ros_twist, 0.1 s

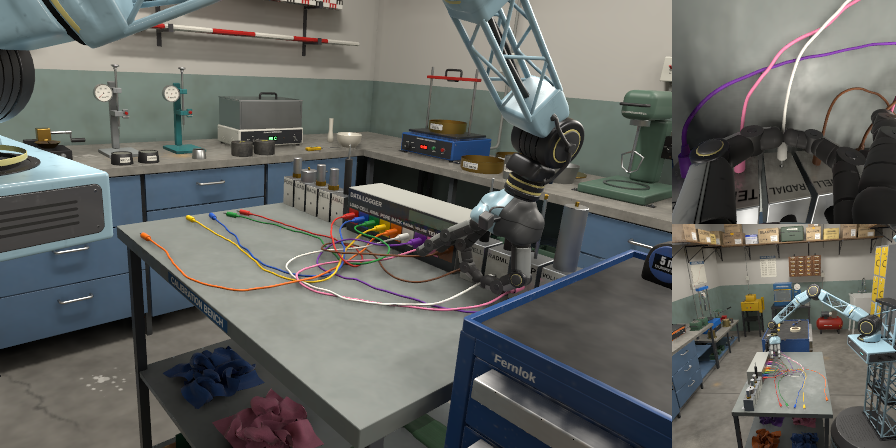R 730 -340 882, -6 24 -97, 12 96 24, 0, tips 0 -13 158, 30 115 165, 0 9 160, -30 115 164. Base. Camera -105 -686 1242, 74 61 -29, 65 -76 6

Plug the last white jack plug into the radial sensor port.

twist: {linear: {x: 0.011, y: 0.009, z: 0.011}, angular: {x: -0.05, y: -0.48, z: 0.04}}
gripper: {position: 0.000}
thumb: {thumb_x: 0.000, thumb_y: 0.000, thumb_z: 0.000}
index: {index_x: 0.000, index_y: 0.000, index_z: 0.000}
middle: {middle_x: 0.000, middle_y: 0.000, middle_z: 0.000}
ring: {ring_x: 0.000, ring_y: 0.000, ring_z: 0.000}
cmd_vel: {linear: {x: 0.000, y: 0.000}, angular: {z: 0.00}}
